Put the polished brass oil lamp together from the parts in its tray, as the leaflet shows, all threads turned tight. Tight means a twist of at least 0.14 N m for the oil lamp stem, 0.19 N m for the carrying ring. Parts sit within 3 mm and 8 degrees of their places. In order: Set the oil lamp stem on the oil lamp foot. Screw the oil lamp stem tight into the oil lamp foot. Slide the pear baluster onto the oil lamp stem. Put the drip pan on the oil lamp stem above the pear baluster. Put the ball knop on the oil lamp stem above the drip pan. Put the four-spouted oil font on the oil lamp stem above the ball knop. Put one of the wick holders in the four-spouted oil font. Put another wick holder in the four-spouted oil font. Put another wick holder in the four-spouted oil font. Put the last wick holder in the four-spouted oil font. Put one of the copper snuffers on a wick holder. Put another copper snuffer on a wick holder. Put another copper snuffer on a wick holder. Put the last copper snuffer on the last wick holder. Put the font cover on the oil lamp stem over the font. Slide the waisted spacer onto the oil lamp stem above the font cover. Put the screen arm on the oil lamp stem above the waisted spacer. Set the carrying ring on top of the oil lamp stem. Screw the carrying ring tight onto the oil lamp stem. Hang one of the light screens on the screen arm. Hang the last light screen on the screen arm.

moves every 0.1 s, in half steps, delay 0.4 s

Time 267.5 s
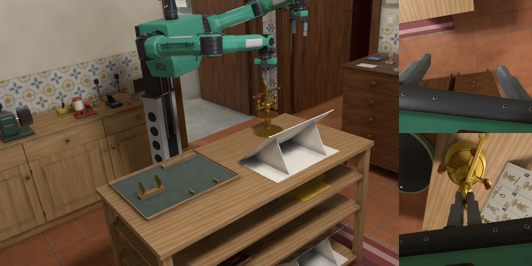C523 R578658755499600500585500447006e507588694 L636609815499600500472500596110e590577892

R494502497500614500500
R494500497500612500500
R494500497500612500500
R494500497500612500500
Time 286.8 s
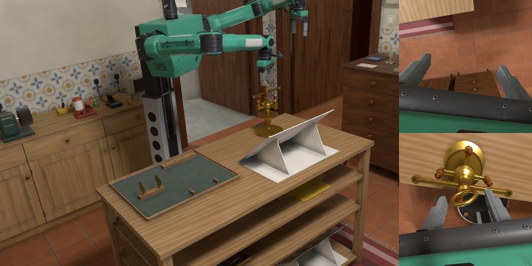C523 R577659755499600499451499413062e508586695 L636609815499600500472500596110e590577892

R496498501500390502500
R498498500500390502500
R498498500502390500500
R498498500502390500500
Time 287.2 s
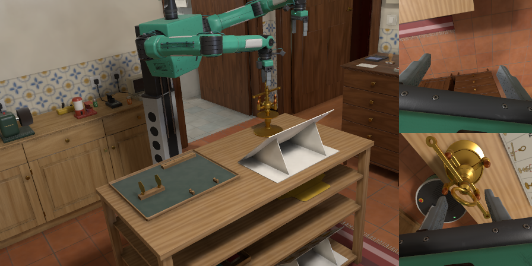C523 R577659754500600499528499404062e507588695 L636609815499600500472500596110e590577892

R496498499500390500500
R496498501500392500500
R496498501500392500500
R496498501500390500500
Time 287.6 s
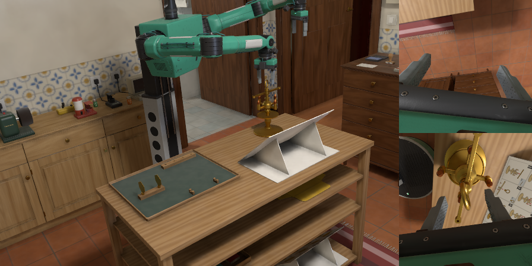C523 R577659755500600500589500454062e507589694 L636609815499600500472500596110e590577892

R496498499500390502500e503500504
R498498498500390502500
R498498500500390500500
R496498501500390500500
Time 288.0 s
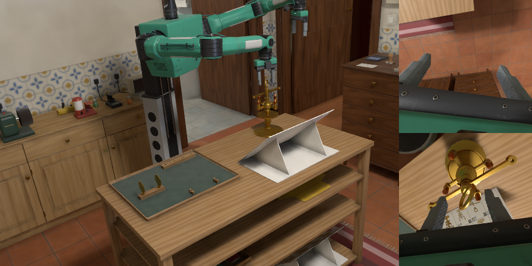C523 R577659755500600500595500532062e507590694 L636609815499600500472500596110e590577892

R496498499500392500500
R496498499500392500500
R498500500500390500500
R498500500500414500500
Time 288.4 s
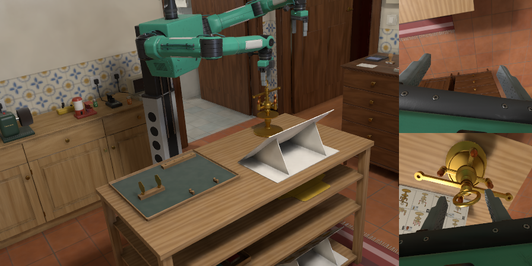C523 R577659755499600500542501591062e507590694 L636609815499600500472500596110e590577892

R496498501500458500500
hold
hold
R498498498500500500500
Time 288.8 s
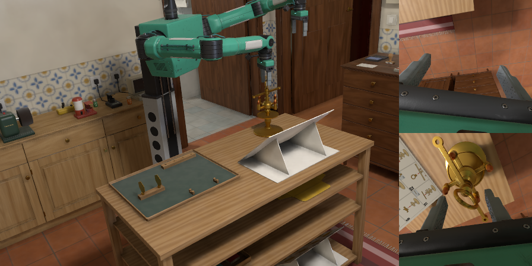C523 R577659755499600500465500594062e507591694 L636609815499600500472500596110e590577892

hold
hold
R496498501500500500460
R496498501500500500460
R496498501500500500460
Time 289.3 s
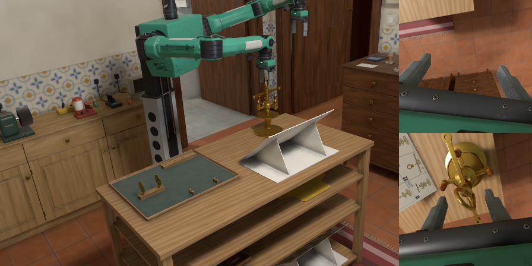C523 R577659755499600500455500590062e507592694 L636609815499600500472500596110e590577892

R498498498500500498466
hold
hold
R496498499500500500500
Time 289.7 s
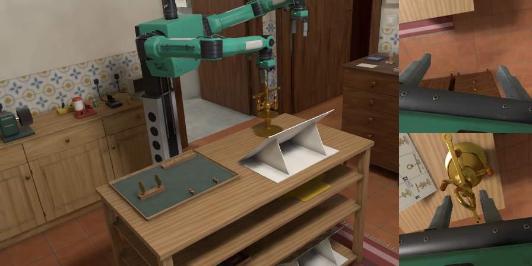C523 R577659755499600500455500589034e507592694 L636609815499600500472500596110e590577892

hold
R496498501500508500500
R496498501500524500500
R496500499500550500500
R496500499500580500500
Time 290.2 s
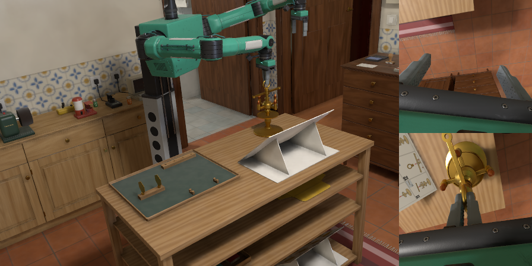C523 R577659755500600499455500589006e507592694 L636609815499600500472500596110e590577892

R496500499500600500500
R498500498500606500500e500494502
R498500498500606498500
R497500496500606498500
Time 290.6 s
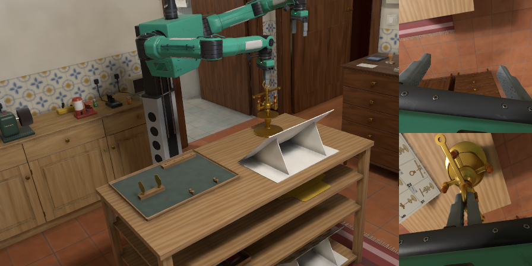C523 R577659755499600499473500596006e507592694 L636609815499600500472500596110e590577892

R497500496500608498500
R496500497498606498500
R495498495498608500500
R495498495500608500500
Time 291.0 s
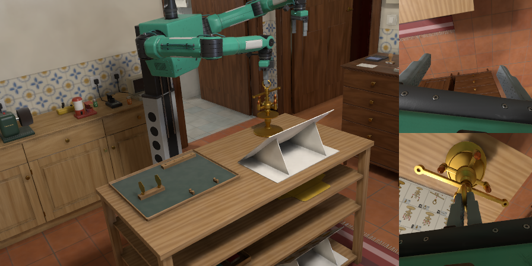C523 R577659755499600500546501589006e507590694 L636609815499600500472500596110e590577892

R495498495500608498500
R493498495498606498500
R493498495498606500500e503490506
R493498495500608500500
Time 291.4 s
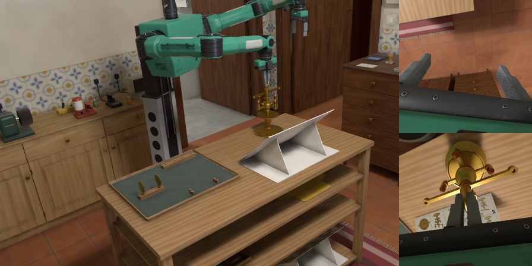C523 R577659755499600500595501530006e508590694 L636609815499600500472500596110e590577892

R491498495500608500500
R491498495498608500500
R491498495498608500500
R492498497498606500500
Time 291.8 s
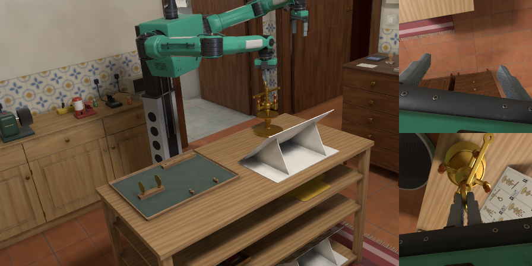C523 R578659755500600500589500454006e508589695 L636609815499600500472500596110e590577892

R492498497500606500500
R492498497500606500500
R490498497500606500500
R490498499498608500500
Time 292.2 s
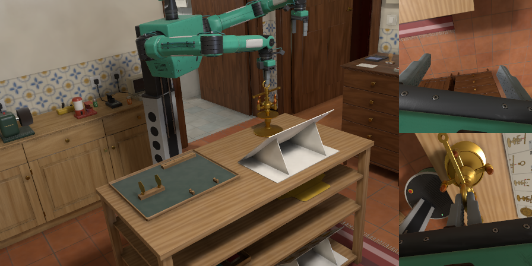C523 R578659755500600500530500404006e508587695 L636609815499600500472500596110e590577892

R492498499498608500500
R492498499500608500500
R492498499500606498500
R492498501500606500500
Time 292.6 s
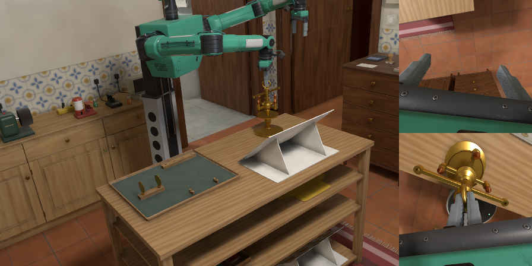C523 R578659755499600500453500412006e507586695 L636609815499600500472500596110e590577892

R492498501500606500500
R492498501500606500500
R494498501500582500500
R494498501500542500500
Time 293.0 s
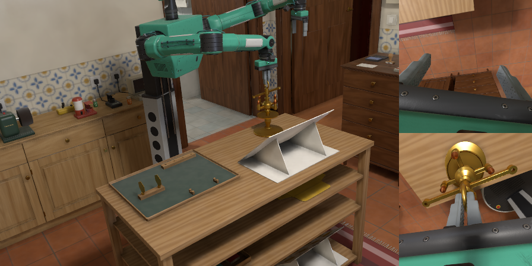C523 R578659754500600500404500471006e507585695 L636609815499600500472500596110e590577892

hold
hold
R494498501500500500540
R494498501500500500540
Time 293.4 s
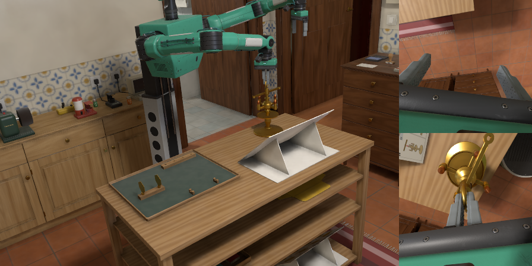C523 R577659754500600500409500542006e507583695 L636609815499600500472500596110e590577892

R496498501500498500540
R498498498500498500530
hold
hold
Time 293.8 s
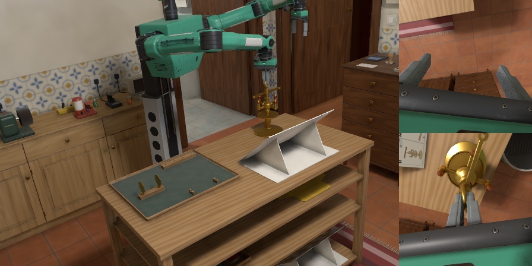C523 R577659754500600500412500547010e508583695 L636609815499600500472500596110e590577892

R496498501500492500500
R496498501500456500500
R496498501500414500500e502504502
R498498498500394500500
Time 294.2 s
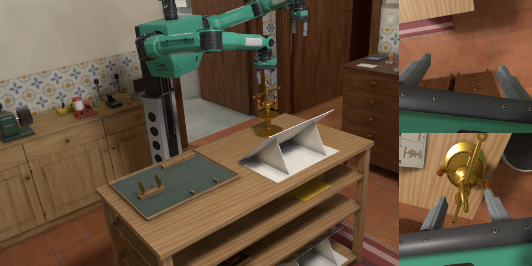C523 R577659755499600500411500546062e508583696 L636609815499600500472500596110e590577892

R498498498500390500500
R496498499500390500500
R496498499500392500500
R496498501500392500500
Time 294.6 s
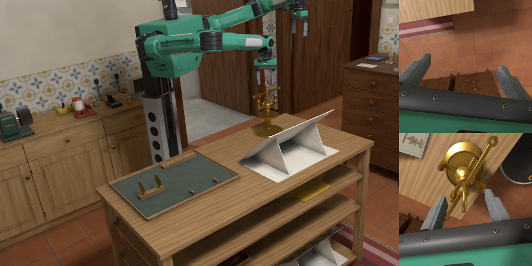C523 R577659755499600500401499516062e508584695 L636609815499600500472500596110e590577892

R498498500500390500500
R498498500500390500500
R496498501500390500500
R496498499500390500500
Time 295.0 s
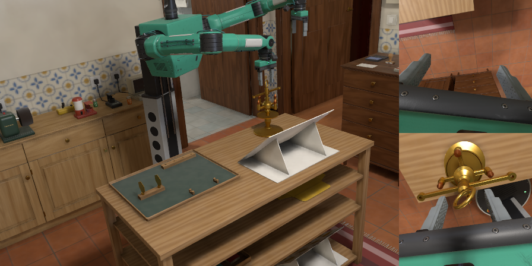C523 R577659754499600500420499440062e507586695 L636609815499600500472500596110e590577892

R496498499500390500500
R498498500500390500500
R498498500500392500500
R496498501500392500500e505502505
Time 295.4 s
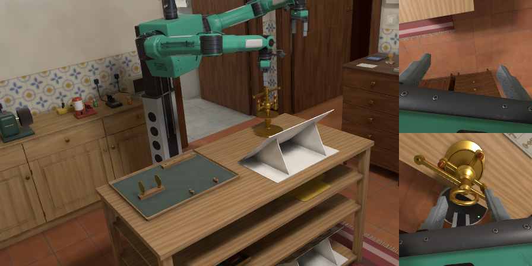C523 R577659755499600499489499401062e508587695 L636609815499600500472500596110e590577892

R496498499500392502500
R496498499500388502500
R496498501500390500500
R498498500500390500500
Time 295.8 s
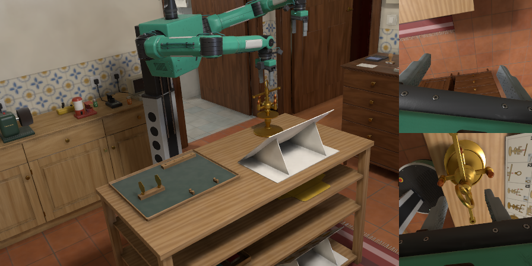C523 R577659755500600499564500423062e507589694 L636609815499600500472500596110e590577892

R498498500500390500500
R496498501500390500500
R496498499500390502500
R498498498500392502500
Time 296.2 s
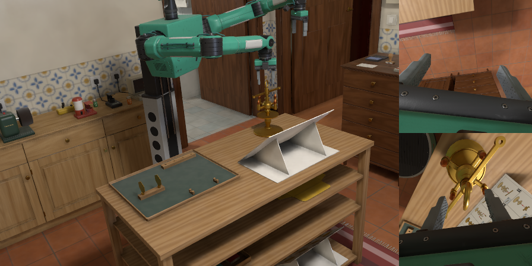C523 R577659755499600499600501493062e507589694 L636609815499600500472500596110e590577892

R498498500500390500500
R496498501500392500500e505500505
R496498499500392500500
R496498499500390500500
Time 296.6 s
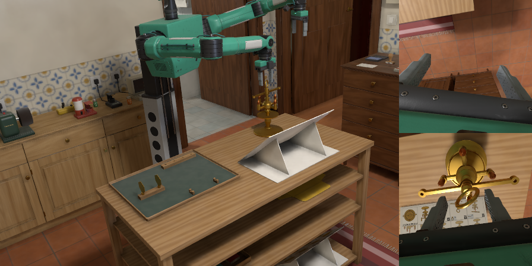C523 R577659755499600499574501567062e507591694 L636609815499600500472500596110e590577892

R496500499500396502500
R498498500500436502500
R498498500500476500500
hold
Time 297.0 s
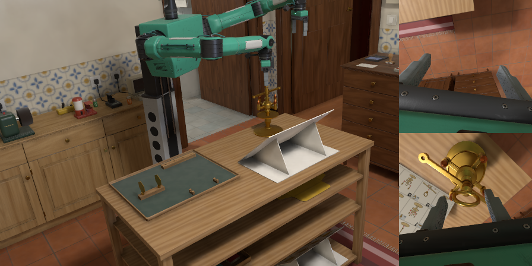C523 R577659755500600499503501600062e507591694 L636608815499600500472500596110e590577892

hold
R496498499500502500460
R496498501500500500460
R498498500500500500460
